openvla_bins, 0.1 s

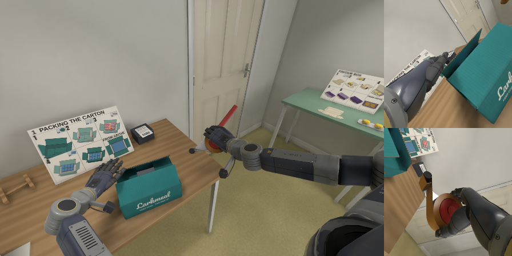R 109 64 734, 7 18 98, -74 -65 17, 96, tips 16 -9 123, 21 108 122, 4 107 126, -12 102 122, -28 101 104. L -318 237 670, 2 49 87, -5 87 -49, 28, tips 56 -104 74, 26 -140 101, 4 -153 102, -18 -145 98, -40 -123 85. Base. Head -20 36. Camera 736, 0 -81 -58

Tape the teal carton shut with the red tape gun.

123 127 129 136 125 117 230 127 129 128 128 128 128 128 128 128 128 128 128 128 128 128 128 128 128 128 128 128 75 128 128 128 128 128 128 128 128 128 128 128 128 128 128 128 128 128 128 128 128
